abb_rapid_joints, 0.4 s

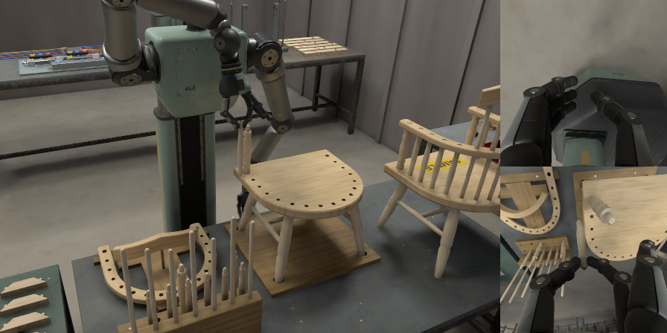R joints 138 12 -95 131 -65 23 125, 350 25 1056, 25 8 -96, -1 100 8, 6, tips 0 -13 145, 23 87 141, 0 11 146, -23 87 142. L joints -10 29 -118 48 25 -24 -74, -141 295 322, 0 -2 -100, 100 1 0, 20, tips 0 20 145, 23 -18 146, 0 -18 146, -23 -18 146. Torso joints 665. Base. Camera 1429 -475 1566, -78 39 -48, 43 90 3
T_ROB_R: MoveAbsJ [138.3,11.7,-95.4,130.7,-64.8,23.2,124.6], vmax, fine, tool0;
T_ROB_R: g_MoveTo 5.9;
T_ROB_R: Set_thumb [0.0,-12.5,144.5];
T_ROB_R: Set_index [23.0,87.3,141.2];
T_ROB_R: Set_middle [0.0,11.1,146.4];
T_ROB_R: Set_ring [-23.0,86.6,141.6];
T_ROB_L: MoveAbsJ [-10.0,28.6,-118.2,48.3,25.1,-23.9,-73.8], vmax, fine, tool0;
T_ROB_L: g_MoveTo 19.9;
T_ROB_L: Set_thumb [0.0,19.9,144.8];
T_ROB_L: Set_index [23.0,-17.7,146.3];
T_ROB_L: Set_middle [0.0,-17.7,146.3];
T_ROB_L: Set_ring [-23.0,-17.7,146.3];
Set_torso [665.4];
Set_base [0.0,0.0,0.0];

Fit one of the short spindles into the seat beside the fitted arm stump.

T_ROB_R: MoveAbsJ [137.9,8.8,-95.2,128.2,-64.8,23.0,125.0], vmax, fine, tool0;
T_ROB_R: g_MoveTo 0.0;
T_ROB_R: Set_thumb [0.0,-3.7,141.0];
T_ROB_R: Set_index [23.0,88.8,140.5];
T_ROB_R: Set_middle [0.0,-2.6,140.6];
T_ROB_R: Set_ring [-23.0,88.7,140.2];
T_ROB_L: g_MoveTo 20.3;
T_ROB_L: Set_thumb [0.0,19.8,144.8];
T_ROB_L: Set_index [23.0,-18.6,146.7];
T_ROB_L: Set_middle [0.0,-18.6,146.7];
T_ROB_L: Set_ring [-23.0,-18.6,146.7];
Set_base [-0.2,-0.2,0.0];
